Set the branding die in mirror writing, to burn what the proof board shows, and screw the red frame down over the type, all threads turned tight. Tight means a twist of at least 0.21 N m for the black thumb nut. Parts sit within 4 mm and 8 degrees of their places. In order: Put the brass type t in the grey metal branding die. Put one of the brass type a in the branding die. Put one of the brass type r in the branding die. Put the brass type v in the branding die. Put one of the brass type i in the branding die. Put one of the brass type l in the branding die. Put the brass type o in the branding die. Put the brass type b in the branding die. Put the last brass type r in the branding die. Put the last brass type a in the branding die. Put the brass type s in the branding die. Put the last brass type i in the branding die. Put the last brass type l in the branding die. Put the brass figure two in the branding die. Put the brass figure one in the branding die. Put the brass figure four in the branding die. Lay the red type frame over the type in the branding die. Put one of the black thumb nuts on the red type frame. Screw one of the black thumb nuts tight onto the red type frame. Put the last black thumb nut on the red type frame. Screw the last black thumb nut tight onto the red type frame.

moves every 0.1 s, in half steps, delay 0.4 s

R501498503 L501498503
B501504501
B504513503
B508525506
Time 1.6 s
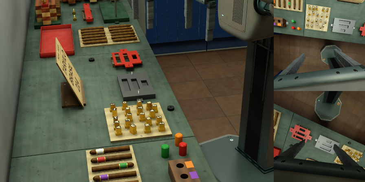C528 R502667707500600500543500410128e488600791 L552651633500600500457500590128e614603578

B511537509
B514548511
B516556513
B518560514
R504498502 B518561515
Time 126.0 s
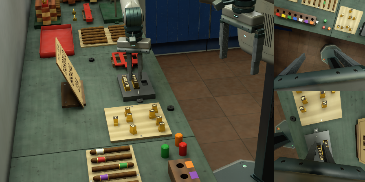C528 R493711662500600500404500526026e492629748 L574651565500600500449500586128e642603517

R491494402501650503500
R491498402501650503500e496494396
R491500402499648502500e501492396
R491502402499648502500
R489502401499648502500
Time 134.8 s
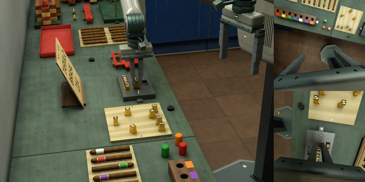C528 R495719667500600500401500484017e492629749 L574651565500600500449500586128e642603517

R501508503
R501506503
R503504504
hold
hold
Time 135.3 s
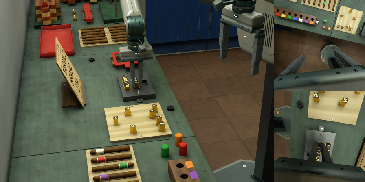C528 R495721667500600500401500484017e492630749 L574651565500600500449500586128e642603517

hold
R501498503500500500510
R502498501500500500509
hold
hold
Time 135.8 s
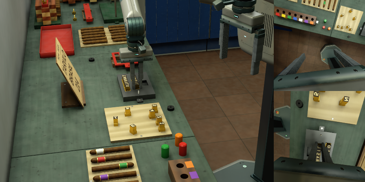C528 R495723667500600500401500484017e492631749 L574651565500600500449500586128e642603517

R502496501
R502484501
R502468501
R502454501
R503448499
R506452489
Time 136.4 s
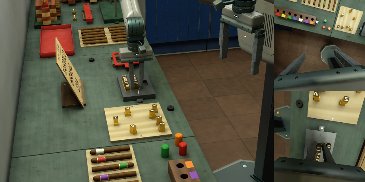C528 R495722667500600500401500484026e492631749 L574651565500600500449500586128e642603517

R510458473e494476472
R518468444e487474439
R528474413
R539482380
R546486354500498500500
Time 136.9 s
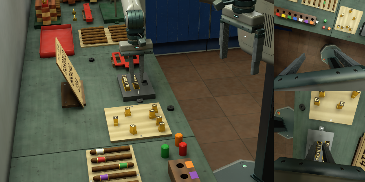C528 R495714666500600500401500484026e493628750 L574651565500600500449500586128e642603517

R552490338e487490323
R555494332
R556496330
R555500332
R550504346
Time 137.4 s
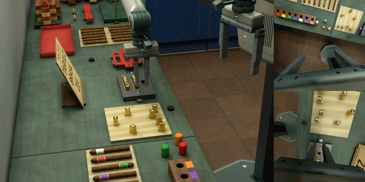C528 R501710646500600500401500483026e489624732 L574651565500600500449500586128e641603517

R543510367
R535516401e526516396
R525522432
R514524465
R507522483
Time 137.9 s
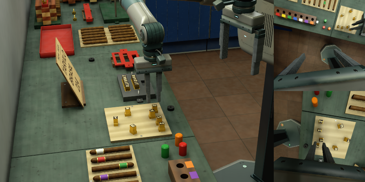C528 R511710614501600501401501483026e491624697 L574651564500600500449500586128e642603517

hold
R500506500
hold
hold
hold
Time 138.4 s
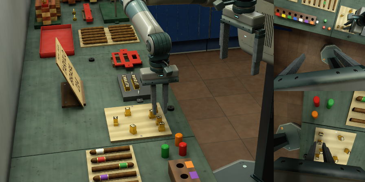C528 R515715602500600500401500483026e495626683 L574651565500600500449500586128e642603517

hold
hold
R500498504
hold
R500498504
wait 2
R499512502
R499524502
R501534503
R501534503
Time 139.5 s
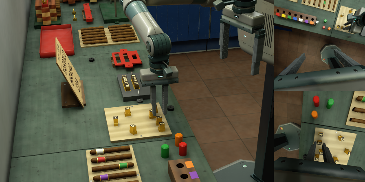C528 R515715602500600500401500483026e495627683 L574651564500600500449500586128e642603517

R501528503
R501520503
hold
hold
hold
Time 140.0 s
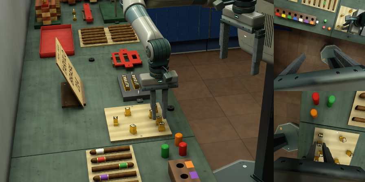C528 R515720602500600500401500483026e495630682 L574651564500600500449500586128e642603517

R501500503500500500474
hold
hold
hold
hold
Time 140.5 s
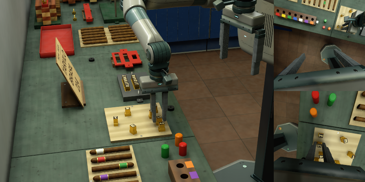C528 R515722602500600500401500483026e495632682 L574651564500600500449500586128e642603517

hold
R501482503
R501466503
R501446503
R502438505
R499442515
R497456530
R490470561
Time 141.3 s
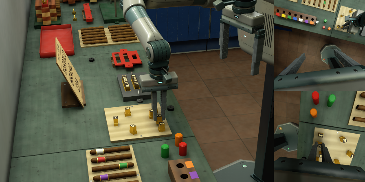C528 R515720602500600500401500483017e495631682 L574651564500600500449500586128e642603517

R487480593e480478585
R482484628
R479488654
R478488669
R476492677
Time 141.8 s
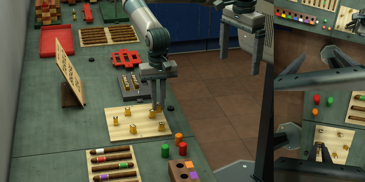C528 R514711608500600500401500483017e494625687 L574651564500600500449500586128e642603517

R477496680e500502679
R477498680e513504681
R477500680e525508679
R477502676e536516680
R478504661e543516666
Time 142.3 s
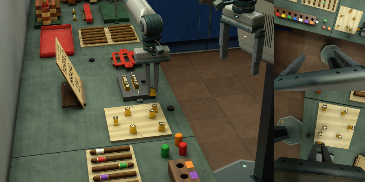C528 R509709638500600499401500483017e489622715 L574651565500600500449500586128e642603517

R482508640
R488514607
R492518575
R495526543
R499534520
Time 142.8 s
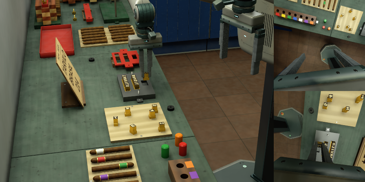C528 R504710671500600499401500483017e493624751 L574651565500600500449500586128e642603517

R501534507
R501528503
R502516501
hold
hold
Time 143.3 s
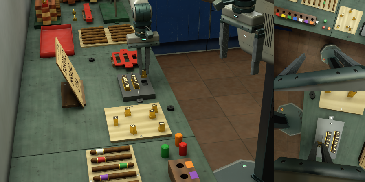C528 R502715683501600500401501483017e499628766 L574651565500600500449500586128e642603517

hold
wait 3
R504498497
hold
hold
hold
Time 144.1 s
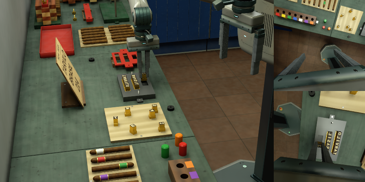C528 R502718683500600500401500483017e498630766 L574651565500600500449500586128e642603517

hold
R501502503500502500500
R500508504
R500510504
R501510503
R502510501
R504510502
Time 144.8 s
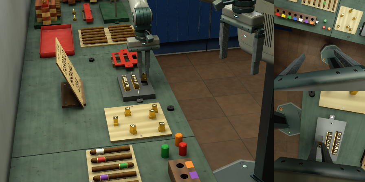C528 R502718683500600500401500483017e498630765 L574651565500600500449500586128e642603517

R504510502
R503510504
R500510504
R500508504
hold
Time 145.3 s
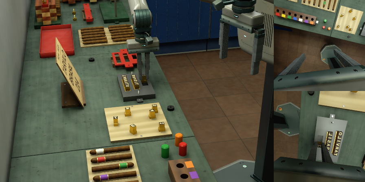C528 R502720683500600500401500484017e498631765 L574651565500600500449500586128e642603517

hold
hold
R504498502500500500510
R504498502500500500509
hold
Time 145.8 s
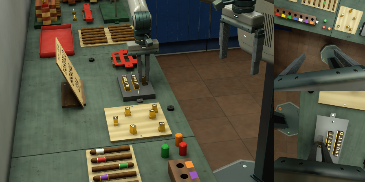C528 R502722684500600500401500484017e498632766 L574651565500600500449500586128e642603517

R502498501
R502496501
R502484501
R502468501e502480501
R502454501
R501450498
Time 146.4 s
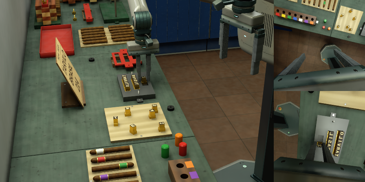C528 R502722684500600500401500484026e498632766 L574651565500600500449500586128e642603517

R504454488
R506462472
R510470442
R514478410
R521484375e453478366
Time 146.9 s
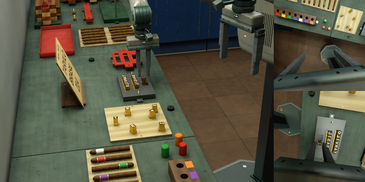C528 R502716684500600500401500484026e499629767 L574651565500600500449500586128e642603517

R525486350e454476335
R527488333e460478320
R530490328e470484317
R532492325e482492316
R532494325e495496318
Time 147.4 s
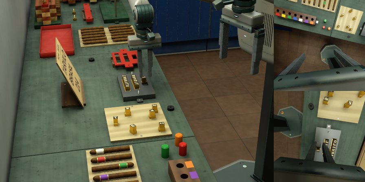C528 R504711669501600500401501484026e494626754 L574651565500600500449500586128e641603517

R532498325
R529500325
R529502325
R527504329
R527508342
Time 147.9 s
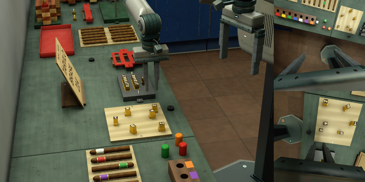C528 R509710635501600501401501484026e489622719 L574651565500600500449500586128e642603517

R523510363
R518514398e537518400
R511518431
R504520463
R501520485
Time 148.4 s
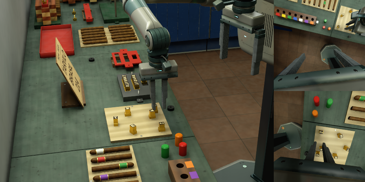C528 R515711602501600501401501484026e494625685 L574651564500600500449500586128e642603517

R500514496
hold
hold
hold
hold
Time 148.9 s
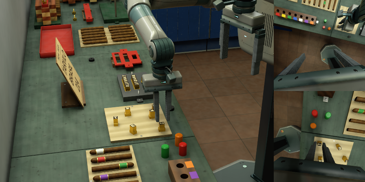C528 R517715590501600501401501484026e500628671 L574651565500600500449500586128e641602517

hold
hold
R500498504
R499498506
hold
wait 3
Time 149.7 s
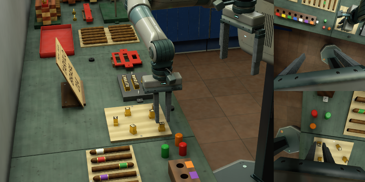C528 R517715590500600500401500484026e500628671 L574651564500600500449500586128e642602517

R501510503499498502500
R501524503
R503534504
R503534504
R501528503
R500520504
R501512503
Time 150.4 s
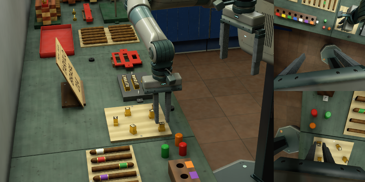C528 R517717590500600500401500483026e499629671 L574651564500600500449500586128e642602517

hold
hold
R501498503500498500474
hold
hold
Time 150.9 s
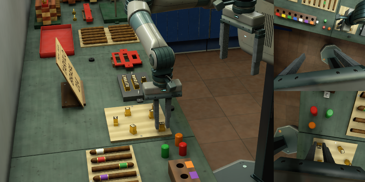C528 R517722590500600500401500483026e499632671 L574651564500600500449500586128e642602517

hold
hold
hold
R501482503
R501464503
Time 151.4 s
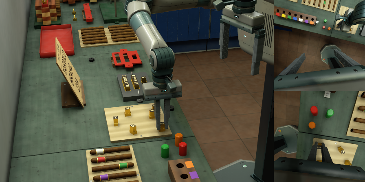C528 R517723590500600500402500482017e499633671 L574651564500600500449500586128e642602517

R501446503
R502438505
R498444517
R496456534
R492470566
R486478599500502500500
R480482636
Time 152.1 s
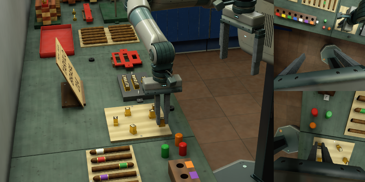C528 R517716590500600500402500482017e499629672 L574651564500600500449500586128e642602517

R477488667e460482648
R474490685e465484669
R475492693e474488681
R474494694e486496685
R476498695e497504693
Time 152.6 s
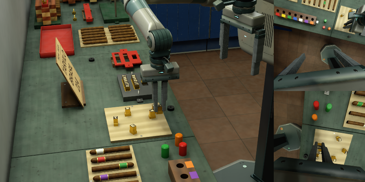C528 R515710603499600499402499483017e494624685 L574651564500600500449500586128e642602517

R474500694e510508698
R475504693e525512692
R477506676e534514679
R480510653
R486514617
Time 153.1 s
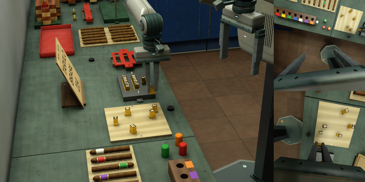C528 R509709639499600499401499483017e489622720 L574651565500600500449500586128e642603517

R491518581
R494526546
R499534522
R502534510
R501528503
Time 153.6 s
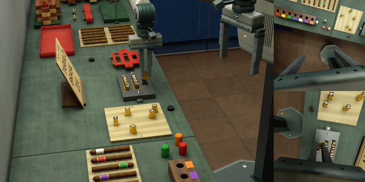C528 R504711672500600499401500483017e495625755 L574651565500600500449500586128e642603517

R502518501500502500500
hold
hold
hold
hold
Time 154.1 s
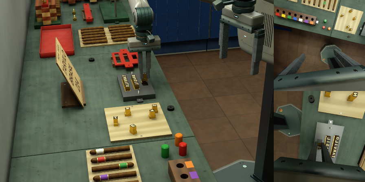C528 R503717678500600500401500483017e496629760 L574651565500600500449500586128e642603517

hold
hold
R503498499
R504498497
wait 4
R502502505
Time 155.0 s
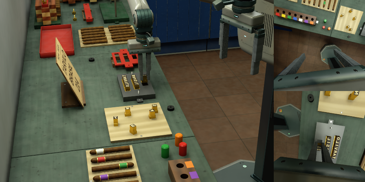C528 R503718678500600500401500484017e496629760 L574651565500600500449500586128e642603517

R501506507
R501510507
R500510504
R501510503
R502510501
R504510502
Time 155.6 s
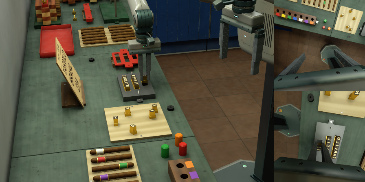C528 R503719678500600500401500484017e496630760 L574651565500600500449500586128e642603517

R502510501
R501510503
R501508503
hold
hold
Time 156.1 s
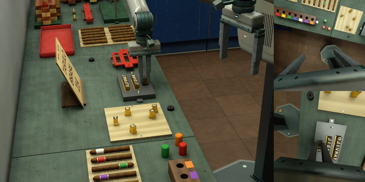C528 R503721678500600500401500484017e496631760 L574651565500600500449500586128e642603517

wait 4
R503498504
hold
hold
R503500504500500500510
R503500504500500500509
hold
hold
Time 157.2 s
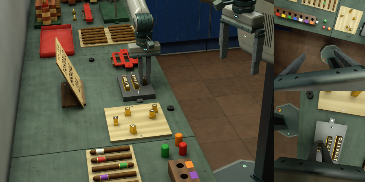C528 R503723678500600500401500483017e496632760 L574651565500600500449500586128e642603517

R502496501
R502482501e500486496
R502466501
R502454501
R503448499
R504452488
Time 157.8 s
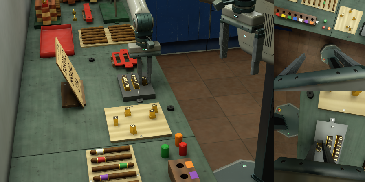C528 R503723679500600500401500484026e496632761 L574651565500600500449500586128e642603517

R503458472
R506468442500498500500
R508476412502496501500e467478403
R513482378502494501500e461476364
R515486352500494500500e463480340
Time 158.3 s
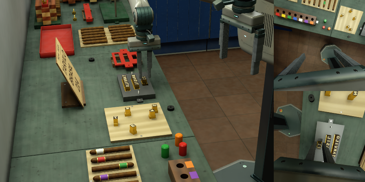C528 R503715679500600499401500483026e497628761 L574651565500600500449500586128e642603517

R517490335500494500500e469484323
R518494329500494500500e479490317
R518496326497492501500e490498323
R518500329497492501500e501504328
R517506344
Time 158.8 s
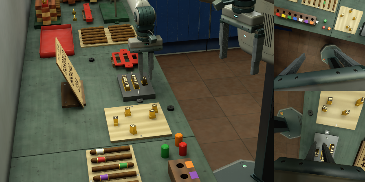C528 R504711661500600500402500481026e491623742 L574651565500600500449500586128e641603517

R516510363497494501500
R511516397
R508522430
R504522462
R502522483
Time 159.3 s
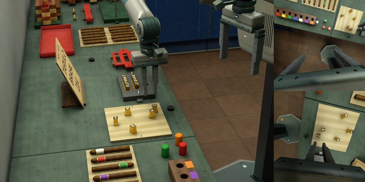C528 R508710628500600501403500477026e489622708 L574651565500600500449500586128e642603517

hold
hold
hold
hold
hold
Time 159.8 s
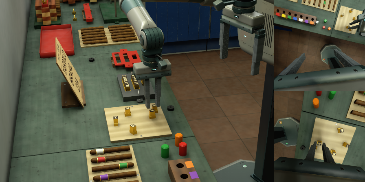C528 R509714613500600500403500475026e491626694 L574651564500600500449500586128e642603517

hold
hold
R500498504
hold
R498498504
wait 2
R501498503
hold
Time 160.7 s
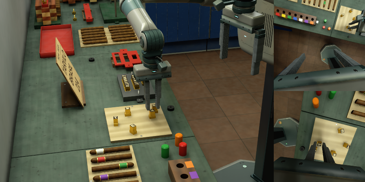C528 R509715613500600500403500475026e491627694 L574651564500600500449500586128e642603517

R501500503
R501510503
R501522503500498500500
R502532501
R502534501
R502530501
R501522503
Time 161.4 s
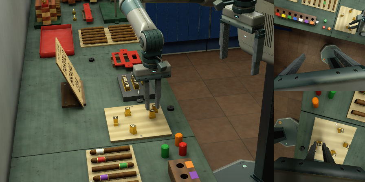C528 R509716613500600500403500475026e491627694 L574651565500600500449500586128e642603517

hold
hold
R501500503
R501498503500500500474
hold
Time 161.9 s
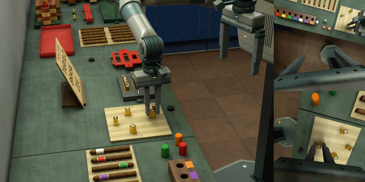C528 R509722613500600500403500474026e491631693 L574651564500600500449500586128e642603517

hold
hold
hold
hold
R501482503
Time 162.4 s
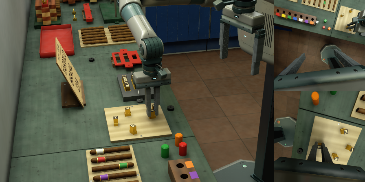C528 R509723613500600500403500474017e491631693 L574651565500600500449500586128e642603517

R501464503
R501446503
R503438504
R501444514e502466510
R500456530500502500500e499470524
R498468555
R494478583500504500500
R491484615500506500500
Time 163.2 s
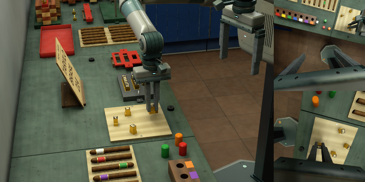C528 R509716613500600500403500474017e491628694 L574651565500600500449500586128e642603517

R489488641500506500500
R489492657501508498500e496494649
R489494662e503500656
R491498663501508498500e513502659
R490500660503508499500e521506661
